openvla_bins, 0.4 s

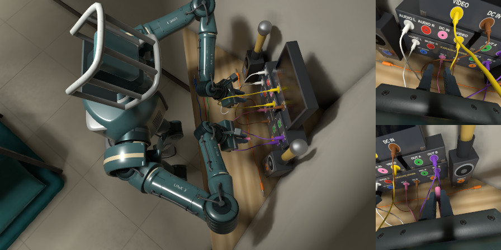R 221 55 1013, 78 14 61, 12 92 -37, 10. L 236 -121 1109, 79 8 61, 18 92 -36, 24. Base. Camera 1981, -5 -35 -94

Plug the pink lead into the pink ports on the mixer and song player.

125 64 154 128 128 128 1 109 75 133 128 126 119 56 128 128 128
